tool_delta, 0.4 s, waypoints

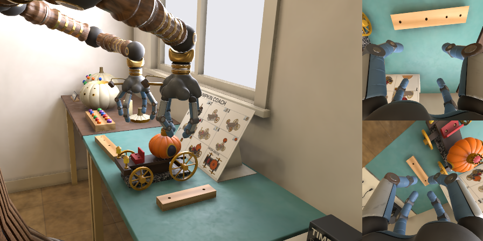R 3 306 910, 0 100 0, 78 1 63, 46, tips 0 -33 179, 33 0 178, 0 33 178, -32 1 178. L -194 378 1337, 0 100 0, -95 0 33, 136, tips 0 78 179, 77 0 179, -1 -78 179, -78 1 179. Base. Camera 546, 1 29 96, 100 -3 0

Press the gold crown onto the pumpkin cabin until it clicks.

done
